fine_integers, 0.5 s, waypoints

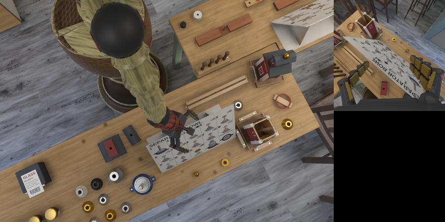R 463 -358 308, 48 -8 -87, -16 -99 0, 124. Base. Camera 385 -429 1511, -3 12 -99, 97 24 0
46338,-35810,30840,29906,-2422,7843,12367,0,0,0

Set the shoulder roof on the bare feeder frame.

28581,-43140,26974,30389,3606,9895,12363,14,7,0
